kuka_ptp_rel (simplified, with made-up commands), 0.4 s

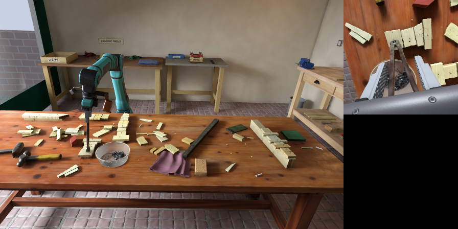R joints 0 19 71 -10 91 -96, 842 -33 1010, -2 -17 -98, -99 -10 4, 49. Base. Camera 1882 378 1543, -90 3 -44, 2 100 4

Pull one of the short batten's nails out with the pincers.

PTP_REL {A1 4.29, A2 -0.03, A3 -0.59, A4 8.30, A5 -2.13, A6 -4.68}
GRIP(43.8)
